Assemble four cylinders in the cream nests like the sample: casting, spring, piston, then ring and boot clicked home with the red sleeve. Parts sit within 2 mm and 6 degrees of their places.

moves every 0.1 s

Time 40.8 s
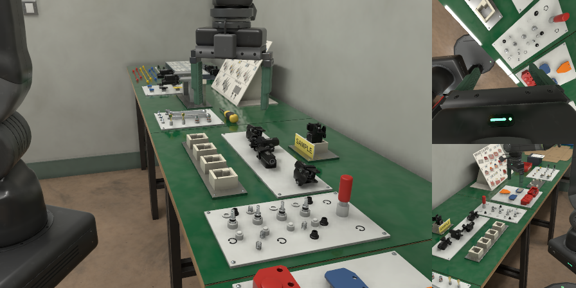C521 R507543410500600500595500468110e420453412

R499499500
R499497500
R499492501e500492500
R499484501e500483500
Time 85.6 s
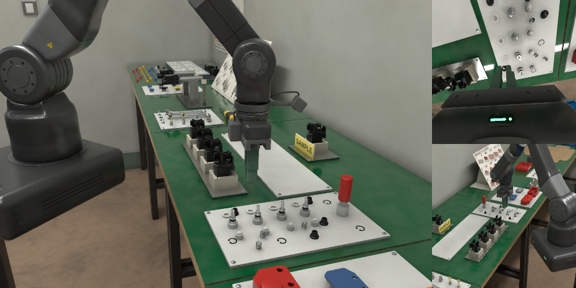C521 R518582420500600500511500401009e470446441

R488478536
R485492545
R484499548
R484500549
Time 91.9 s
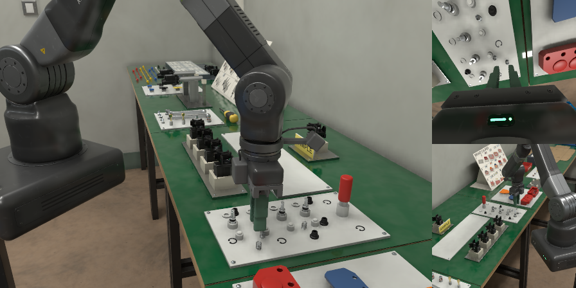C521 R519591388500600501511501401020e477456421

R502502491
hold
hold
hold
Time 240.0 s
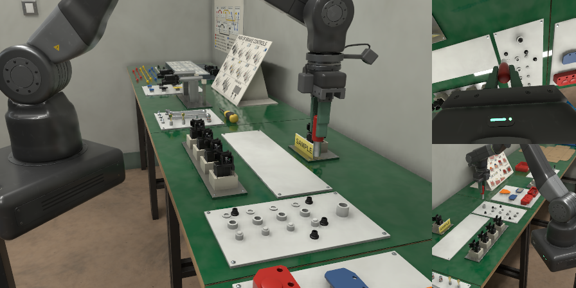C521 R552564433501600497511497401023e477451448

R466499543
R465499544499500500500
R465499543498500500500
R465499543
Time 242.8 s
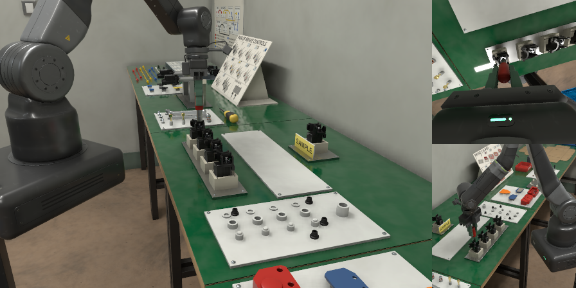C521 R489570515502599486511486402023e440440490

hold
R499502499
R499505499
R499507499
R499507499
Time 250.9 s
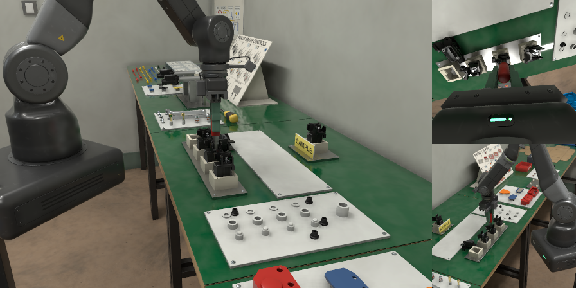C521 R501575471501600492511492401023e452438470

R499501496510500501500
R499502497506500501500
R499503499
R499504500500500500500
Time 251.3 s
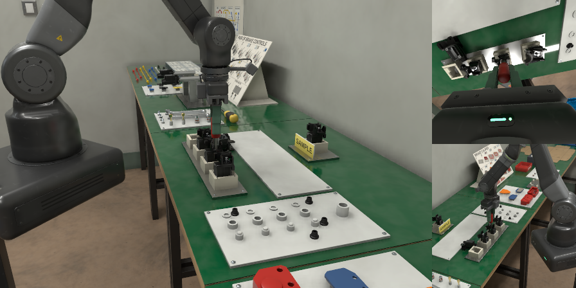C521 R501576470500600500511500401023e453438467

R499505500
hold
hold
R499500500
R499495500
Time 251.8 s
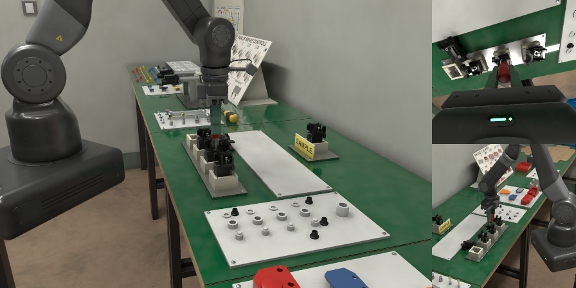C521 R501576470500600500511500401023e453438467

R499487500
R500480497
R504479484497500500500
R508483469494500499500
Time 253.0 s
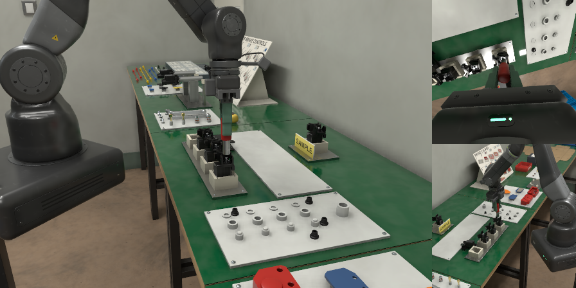C521 R507570450501599486511486402023e453437460

R499503501
R499506501
R499507500
R499506499
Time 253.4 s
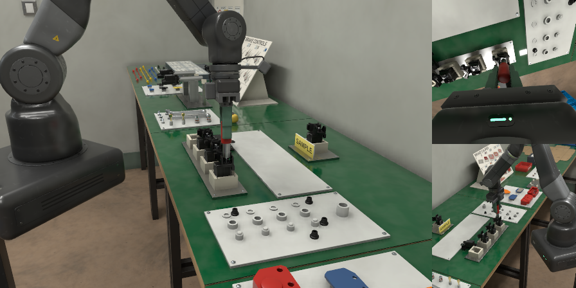C521 R507573450501599486511486402023e455438460

R499506499
R499505500501501500500
R499502500503501500500
R499500499506500500500
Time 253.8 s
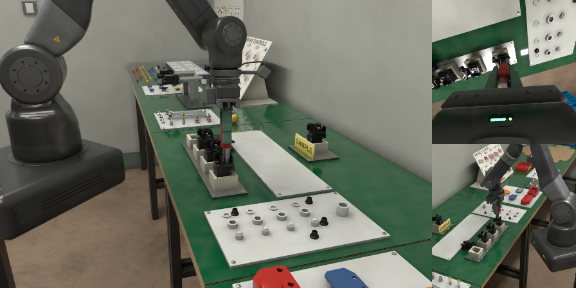C521 R507575450501599488510488401023e457439460

R499500498509499500500
R500501496510500501500
R500502497506500501500
R499503499
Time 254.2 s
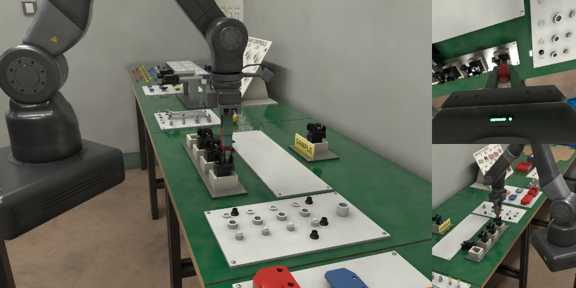C521 R507576449500600500511500401023e458439456

R498504500
R499505500
R499505500
hold
hold
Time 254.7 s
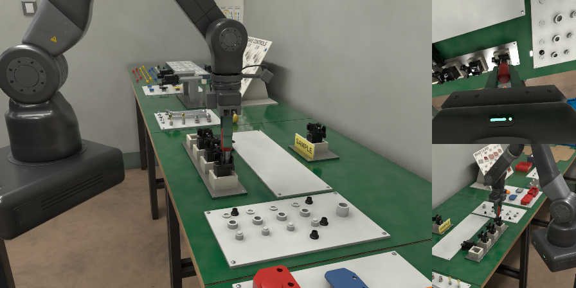C521 R507576449500600500511500401023e458439456

R499501500
R499496500
R499487500
R502480499499500500500
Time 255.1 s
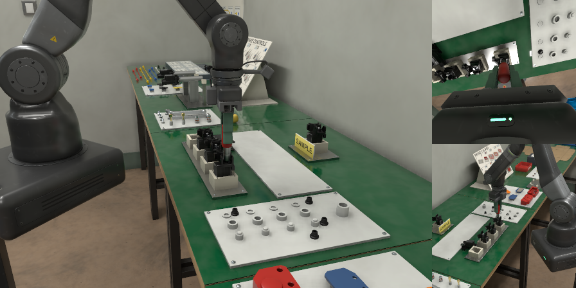C521 R507572448500600500511500401023e456438456

R515483492
R531490484498500500500
R541499478497500500500
R543506476497500499500
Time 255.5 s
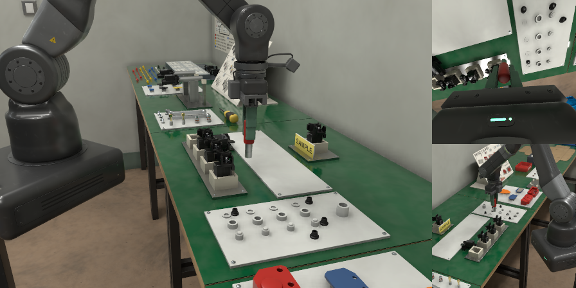C521 R521570441500600497511497401023e460440453

R543510477497500499500
R543511477497500499500
R542511477496500499500
R543510476496500499500
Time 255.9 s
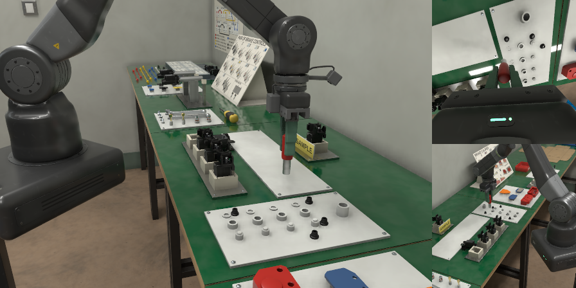C521 R541575430500600492511492401023e475450449

R543510477497500499500
R542511477497500499500
R541510478497500499500
R537510480497500499500
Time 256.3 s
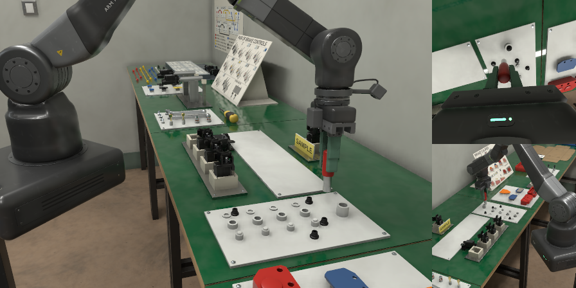C521 R559580420501599488511488401023e488462445

R525510486
R512510493499500499500
R504506497
hold
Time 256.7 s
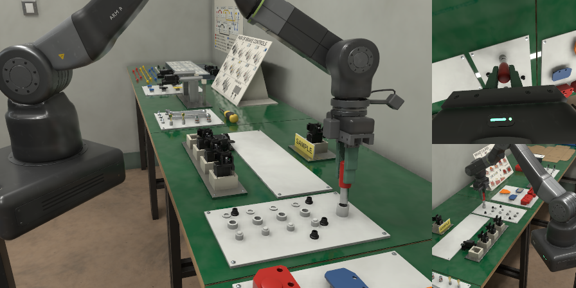C521 R565584417501599486510486402023e493469443

hold
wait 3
R498500500
R498502500
R499504500
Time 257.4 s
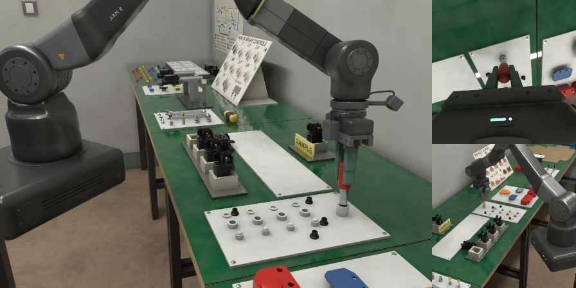C521 R565585417501599486511486402023e493469443

R499503499503500500500
R499501499506500500500
R500499497509500501500
R500500496510500501500
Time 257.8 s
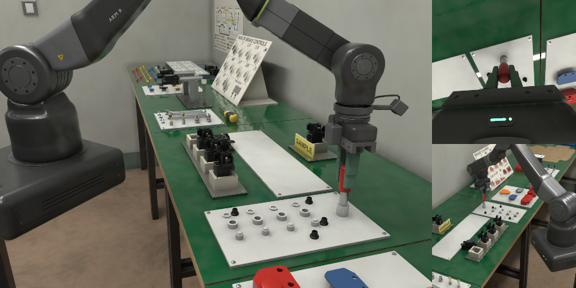C521 R565585416500600497510497401023e494470440

R499503497506500500500
R499505499
R499504500
hold
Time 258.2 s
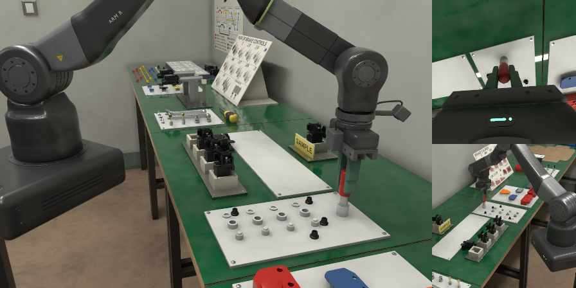C521 R565588415500600500511500401023e495472438

hold
hold
R499504500
R498508500
R498507500
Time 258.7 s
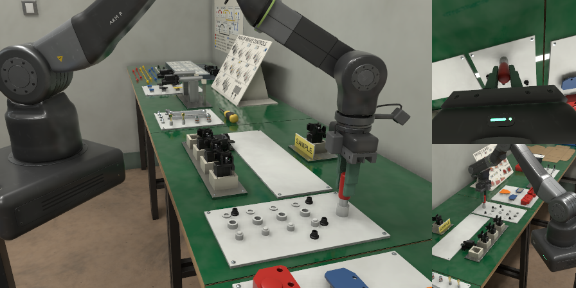C521 R565590415500600500511500401023e496473438

R499503500500500500511
hold
hold
hold
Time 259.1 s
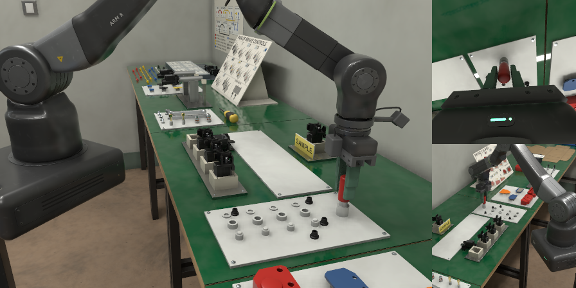C521 R565591415500600500511500401034e496474438

R499498500
R499493500
R499486500
R499477500
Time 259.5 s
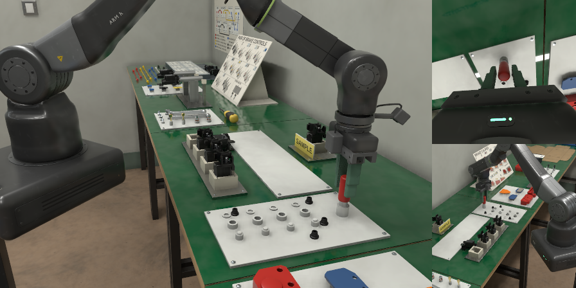C521 R565588415500600500511500401034e495472438

R497471502500500501528
R491474514499499503500
R485482528498497505500
R480490539497496507500
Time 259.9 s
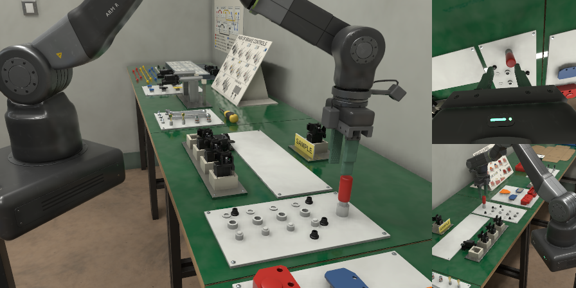C521 R562577421496600498513499401057e490466442

R476497544496496508500
R475499545497496509500
R475499545497496509500
R476499545497496509500
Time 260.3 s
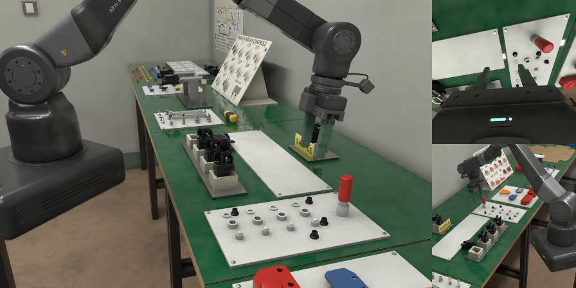C521 R552577441484598493519496402062e488463455

R476499546497496509500
R475500545498496509500
R475500545498496509500
R475499545498496509500
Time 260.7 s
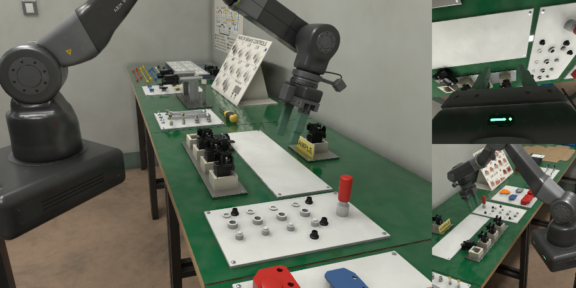C521 R541577461471595487526495404062e486463467

R475499545498496510500
R475499544498496510500
R476500545498496509500
R476499545498496509500
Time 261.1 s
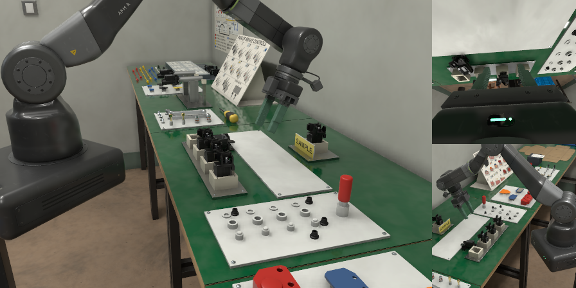C521 R531577482459589481533496406062e484466480

R475499545498497510500
R475499545499497510500
R475500544499497509500
R476504543499497509500
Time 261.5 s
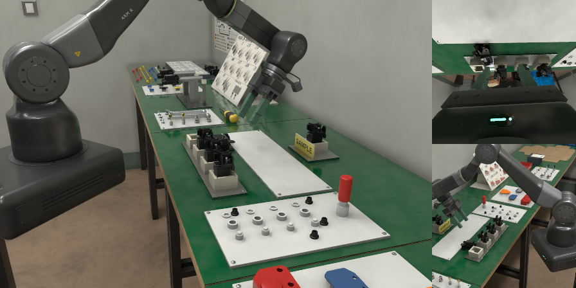C521 R521577502447582477538498408062e482472492

R478511540499497509500
R485525526500498506500
R493536511
R497532502
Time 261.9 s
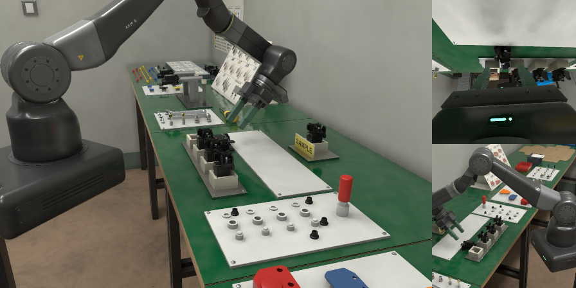C521 R515587514441576474541501409062e484482502

R499521500500500500500
R499509499
hold
hold
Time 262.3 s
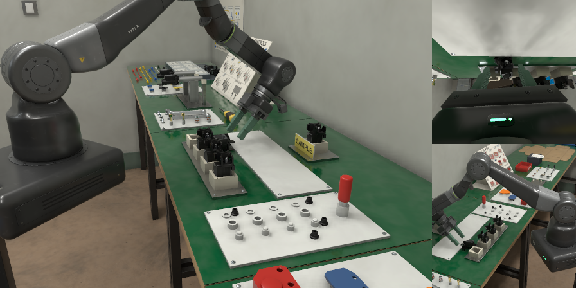C521 R515593514441576474541501409062e485486503

hold
R499500500
hold
hold
hold
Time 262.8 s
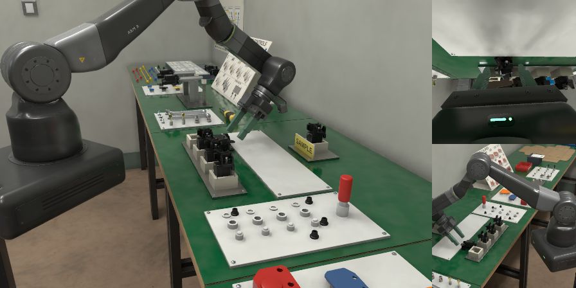C521 R515593514441576474541501409062e485486503

R495504498
R490509496
R488511495
R489510495
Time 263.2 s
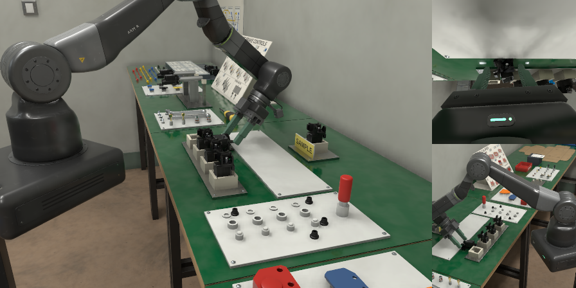C521 R511597513441576474541501409062e485486503

R491509496
R492508497
R493507497
R494506498
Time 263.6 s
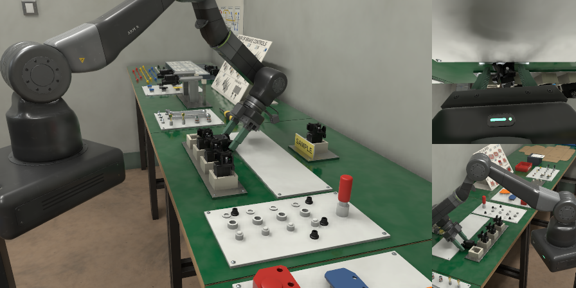C521 R508601511441576474541501409062e485487504

hold
R498500499
R499499499500500500474
hold
hold
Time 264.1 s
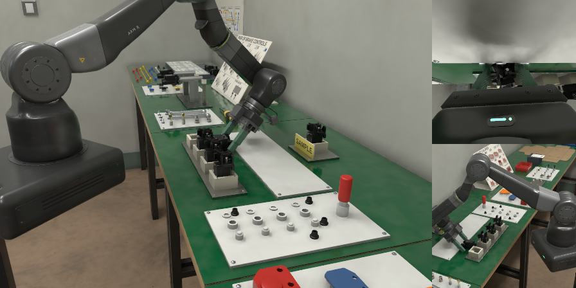C521 R508602511441576474541501409062e485487504

hold
hold
hold
hold
hold
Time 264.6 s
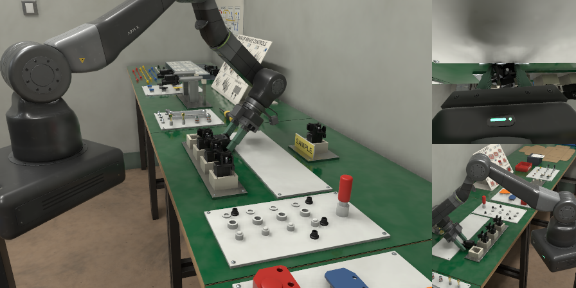C521 R508602511441576474541501409047e485487504

R501492502
R503483504
R507473506501501498500
R509470508502502497500
